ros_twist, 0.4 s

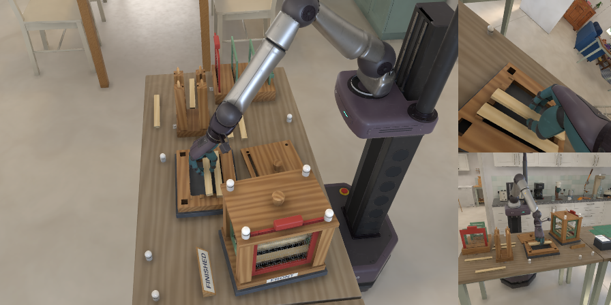R 624 163 893, -17 1 -99, 99 -1 -17, 16, tips 15 31 124, 24 62 125, 6 62 125, -10 43 56, -22 42 51. Base. Camera 643 1077 1915, -7 -69 -72, -99 10 0

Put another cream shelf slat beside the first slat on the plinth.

twist: {linear: {x: 0.002, y: 0.000, z: -0.019}, angular: {x: 0.00, y: 0.01, z: -0.02}}
gripper: {position: 0.001}
thumb: {thumb_x: 0.000, thumb_y: 0.000, thumb_z: 0.000}
index: {index_x: 0.000, index_y: 0.000, index_z: 0.000}
middle: {middle_x: 0.000, middle_y: 0.000, middle_z: 0.000}
ring: {ring_x: 0.000, ring_y: 0.000, ring_z: 0.000}
little: {little_x: 0.000, little_y: 0.000, little_z: 0.000}
cmd_vel: {linear: {x: 0.000, y: 0.000}, angular: {z: 0.000}}
